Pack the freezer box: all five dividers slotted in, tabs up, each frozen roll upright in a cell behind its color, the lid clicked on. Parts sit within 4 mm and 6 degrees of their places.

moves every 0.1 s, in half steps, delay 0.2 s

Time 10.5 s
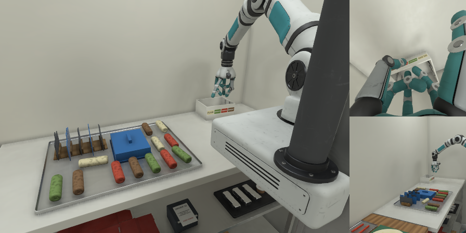C523 R566586531500600499450501586021t500482647i611464630m511515647r489515647l520506593e574476441

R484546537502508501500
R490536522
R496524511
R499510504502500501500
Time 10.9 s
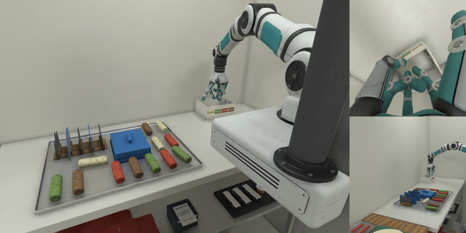C523 R559596545500600499465501594021t500482647i611464630m511515647r489515647l520506593e571495451

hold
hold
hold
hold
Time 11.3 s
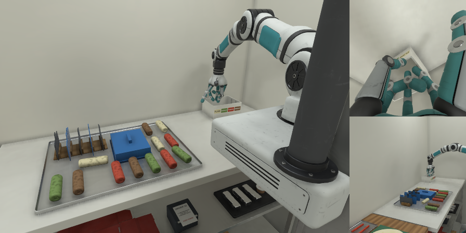C523 R559599547500600500465500594021t500482647i611464630m511515647r489515647l520506593e570500452

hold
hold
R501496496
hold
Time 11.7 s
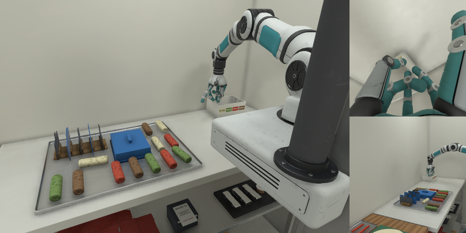C523 R559599547500600500465500594021t500482647i611464630m511515647r489515647l520506593e570499452

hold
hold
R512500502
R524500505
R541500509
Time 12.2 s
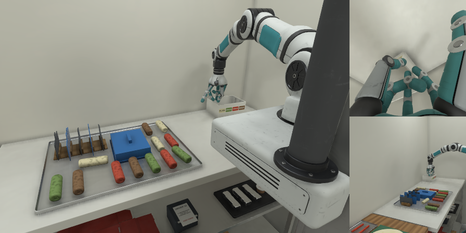C523 R559599547500600500465500594021t500482647i611464630m511515647r489515647l520506593e570499452

R552500515
R556508515
R549516512
R535524509
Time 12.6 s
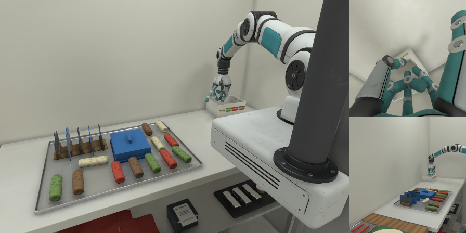C523 R565599549500600500465500594021t500482647i611464630m511515647r489515647l520506593e574502454

R520530503
R509530499
R501526498
R499522497
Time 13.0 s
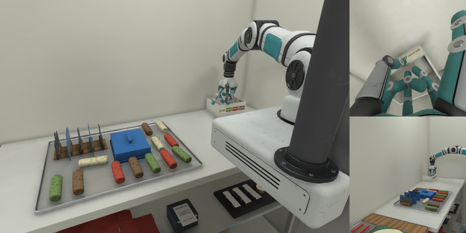C523 R575605552500600499465500594021t500482647i611464630m511515647r489515647l520506593e578509455

R499512497
hold
hold
R501498498
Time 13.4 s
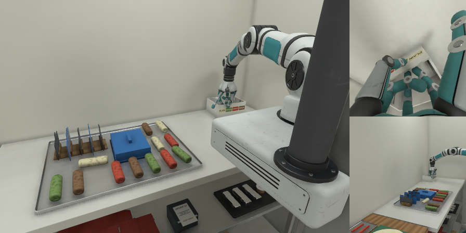C523 R575610552500600500465500594021t500482647i611464630m511515647r489515647l520506593e578512456

hold
R501498496500502500500
hold
hold
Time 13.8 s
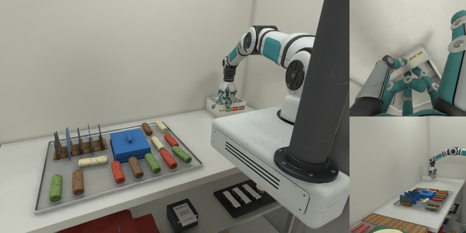C523 R575610552500600500465500594021t500482647i611464630m511515647r489515647l520506593e578513456

R500498496
R500498494
R502498488502498501500
R504498482502494501500
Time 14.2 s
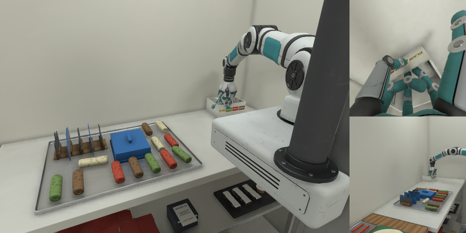C523 R575610552500600500466500594021t500482647i611464630m511515647r489515647l520506593e578512456

R508496479500492500500
R509496476500490500500
R511498472500490500500m500496499r501496499
R511498470500490500500m500492498r501494498
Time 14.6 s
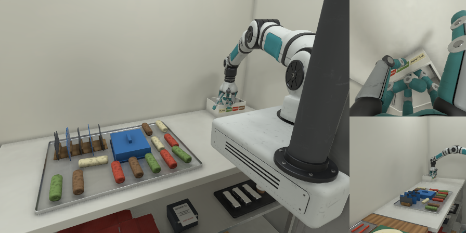C523 R576610549500600501463499593023t500482647i611464630m511517647r489517647l520506593e578507455

R512498473500488500500m501489496r502491496
R512498473498488499500m501487495r503489495
R510498474498490499500m501488495r503490495
R509498476500492500500
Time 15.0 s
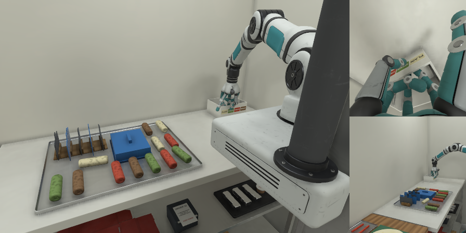C523 R578610544499600501455499589021t500482647i611464630m511515647r489515647l520506593e579499453

R509496482500492500500
R508496486
hold
hold
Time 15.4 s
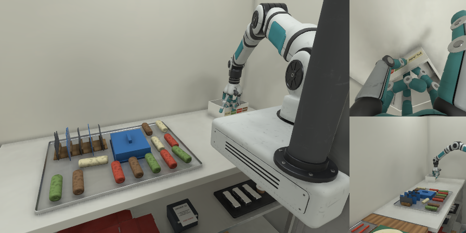C523 R580610540500600501449499586015t500482647i611464630m512508644r490509644l520506593e580495451

hold
hold
R498496499m498515505r497514506
R497494501m500517506r499517506
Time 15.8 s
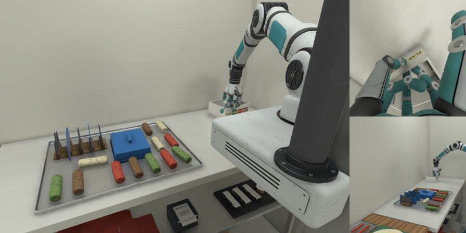C523 R580610539500600501449499586013t500482647i611464630m512506644r491507643l520506593e580495451

R497482501m499516505r498513505
R497470501m500501500r499500500
R494466498500498500500m500495498r499495498
Rm500493498r500494498
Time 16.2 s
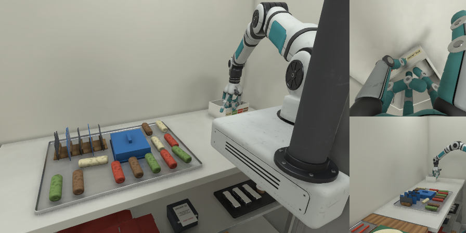C523 R580609540500600500449499586028t500482647i611464630m511521649r490521649l520506593e580494451

R499494497
hold
hold
R496486494
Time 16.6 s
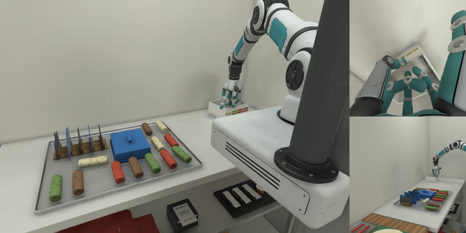C523 R579605540500600500448500585022t500482647i611464630m511516647r489516647l520506593e580492450

R488468491501498498500
R464460482503490497500
R434466466503484497500
R407476452504478495500
